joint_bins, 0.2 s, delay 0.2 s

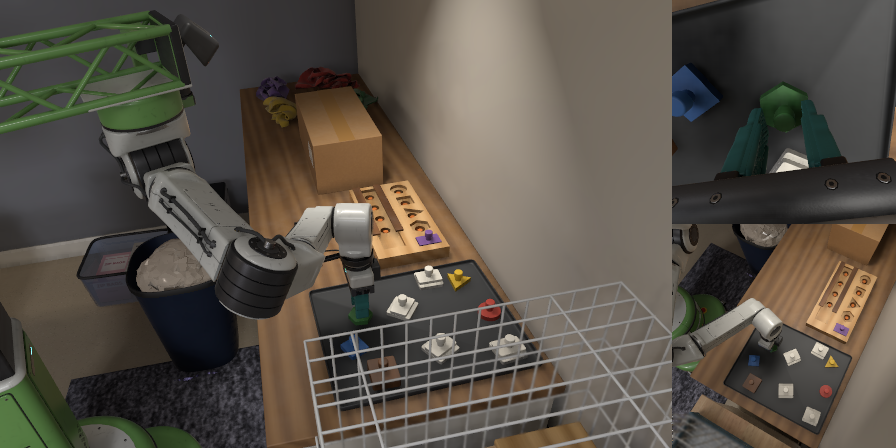R joints 89 88 -120 137 66 -72 72, 632 -189 40, 0 0 -100, 33 94 0, 34. Torso joints 408. Base. Camera 213 -928 852, 38 73 -57, 86 -50 -7

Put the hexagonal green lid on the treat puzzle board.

128 128 128 128 128 128 128 1 128 128 128 128
